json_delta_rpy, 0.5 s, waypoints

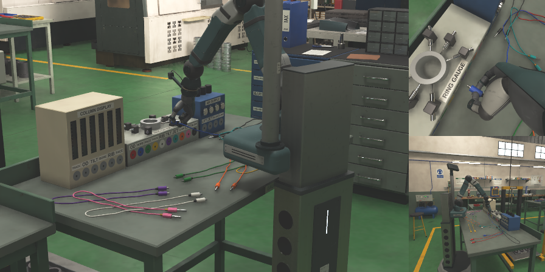R 504 111 118, 17 63 -75, 15 -77 -62, 0, tips 19 36 105, 19 57 107, 6 45 62. Base. Camera -1358 1534 767, 73 -62 -28, -65 -76 0

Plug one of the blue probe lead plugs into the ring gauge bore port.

{"arm": {"position": {"x": -41.9, "y": 109.4, "z": -39.8}, "rotation": {"roll": 4.6, "pitch": -2.0, "yaw": 1.0}, "thumb": {"thumb_x": 3.1, "thumb_y": 21.1, "thumb_z": -12.3}, "index": {"index_x": 5.0, "index_y": -20.5, "index_z": -15.4}, "middle": {"middle_x": 0.0, "middle_y": 0.7, "middle_z": -0.8}}}
